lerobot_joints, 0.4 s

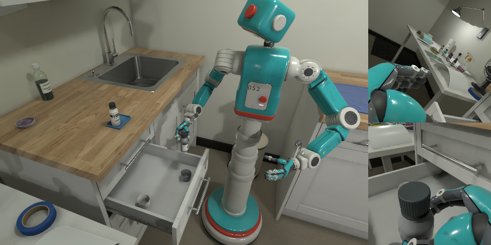R joints -48 17 20 110 52 -4 41, 194 -279 805, 66 42 -63, 54 -84 1, 29, tips 10 8 82, 16 47 83, 4 47 83, -6 27 39, -14 25 35. L joints 21 51 -55 96 27 23 109, 339 76 913, 11 -99 0, -99 -11 1, 63, tips 10 8 81, 14 -69 82, 3 -70 83, -8 -70 80, -19 -69 68. Torso joints 385. Camera 924 -5 1451, -77 -28 -58, -35 94 0
{"right_j1.pos": -48.4, "right_j2.pos": 17.4, "right_j3.pos": 19.9, "right_j4.pos": 110.1, "right_j5.pos": 51.6, "right_j6.pos": -3.7, "right_j7.pos": 41.0, "right_grip.pos": 46, "right_thumb_x.pos": 10.0, "right_thumb_y.pos": 8.4, "right_thumb_z.pos": 82.3, "right_index_x.pos": 15.6, "right_index_y.pos": 47.4, "right_index_z.pos": 83.4, "right_middle_x.pos": 4.3, "right_middle_y.pos": 47.2, "right_middle_z.pos": 82.6, "right_ring_x.pos": -6.1, "right_ring_y.pos": 26.7, "right_ring_z.pos": 38.7, "right_little_x.pos": -13.6, "right_little_y.pos": 25.4, "right_little_z.pos": 35.5, "left_j1.pos": 20.8, "left_j2.pos": 51.5, "left_j3.pos": -54.7, "left_j4.pos": 95.8, "left_j5.pos": 26.6, "left_j6.pos": 23.5, "left_j7.pos": 108.6, "left_grip.pos": 100, "left_thumb_x.pos": 9.9, "left_thumb_y.pos": 7.6, "left_thumb_z.pos": 81.3, "left_index_x.pos": 13.9, "left_index_y.pos": -69.4, "left_index_z.pos": 82.1, "left_middle_x.pos": 2.6, "left_middle_y.pos": -69.7, "left_middle_z.pos": 82.7, "left_ring_x.pos": -8.3, "left_ring_y.pos": -70.2, "left_ring_z.pos": 80.2, "left_little_x.pos": -18.6, "left_little_y.pos": -68.7, "left_little_z.pos": 67.6, "t1.pos": 384.6}

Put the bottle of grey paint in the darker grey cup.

{"right_j1.pos": -48.9, "right_j2.pos": 17.5, "right_j3.pos": 20.5, "right_j4.pos": 111.3, "right_j5.pos": 53.2, "right_j6.pos": -3.5, "right_j7.pos": 40.1, "right_grip.pos": 22, "right_thumb_x.pos": 11.0, "right_thumb_y.pos": 18.7, "right_thumb_z.pos": 81.2, "right_index_x.pos": 15.0, "right_index_y.pos": 42.6, "right_index_z.pos": 82.4, "right_middle_x.pos": 4.2, "right_middle_y.pos": 43.1, "right_middle_z.pos": 81.5, "right_ring_x.pos": -6.2, "right_ring_y.pos": 26.7, "right_ring_z.pos": 38.5, "right_little_x.pos": -13.4, "right_little_y.pos": 25.5, "right_little_z.pos": 35.5, "left_j1.pos": 21.0, "left_j2.pos": 52.9, "left_j3.pos": -54.4, "left_j4.pos": 98.4, "left_j5.pos": 28.9, "left_j6.pos": 22.6, "left_j7.pos": 106.5, "left_grip.pos": 100, "left_thumb_x.pos": 9.9, "left_thumb_y.pos": 7.6, "left_thumb_z.pos": 81.4, "left_index_x.pos": 13.9, "left_index_y.pos": -69.4, "left_index_z.pos": 82.1, "left_middle_x.pos": 2.6, "left_middle_y.pos": -69.7, "left_middle_z.pos": 82.7, "left_ring_x.pos": -8.3, "left_ring_y.pos": -70.2, "left_ring_z.pos": 80.2, "left_little_x.pos": -18.6, "left_little_y.pos": -68.6, "left_little_z.pos": 67.6, "t1.pos": 342.6}
